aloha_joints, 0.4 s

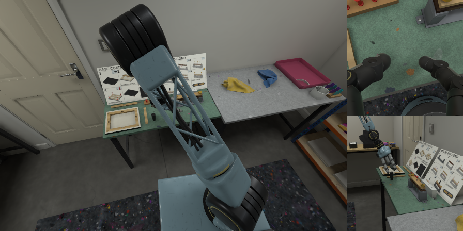R joints -41 44 -24 119 29 -5 98, 715 168 141, 49 -12 -86, -20 -98 2, 44, tips 0 -35 176, 30 125 157, 0 32 178, -30 125 157. Torso joints 607. Camera 13 194 954, 60 -8 -80, -14 -99 0
[-0.712, 0.765, -0.417, 2.081, 0.508, -0.088, 1.716, 0.29, 0.000, -0.035, 0.176, 0.030, 0.125, 0.157, 0.000, 0.032, 0.178, -0.030, 0.125, 0.157, 0.607]

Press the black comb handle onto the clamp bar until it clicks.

[-0.640, 0.760, -0.217, 2.182, 0.286, -0.387, 1.658, 0.29, 0.000, -0.035, 0.176, 0.030, 0.124, 0.157, 0.000, 0.032, 0.178, -0.030, 0.124, 0.157, 0.607]
